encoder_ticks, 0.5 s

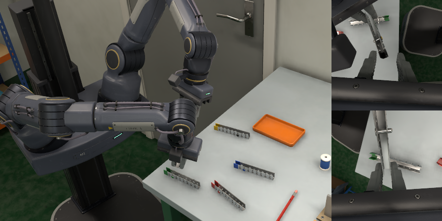R joints -14 73 45 46 -44 97 -76, 515 87 72, -30 5 -95, 79 58 -22, 14. L joints 12 22 23 92 -13 70 -69, 463 168 159, -3 -28 -96, -99 -10 6, 36. Torso joints 477. Camera 1279 -368 945, -69 40 -61, 57 81 -12
1885,2881,2559,2576,1550,3152,1189,14,2181,2304,2311,3092,1905,2847,1264,36,477

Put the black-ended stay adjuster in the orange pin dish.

1885,2881,2559,2576,1551,3152,1188,0,2098,2364,2233,3026,1883,2911,1581,36,477
